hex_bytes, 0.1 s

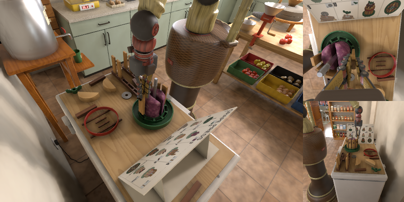R -9 466 476, 0 100 1, -78 1 -62, 11. Base. Camera 674, 4 73 68, 100 -6 0

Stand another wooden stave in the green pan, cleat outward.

7FF8028058157E87ECFFA800800800
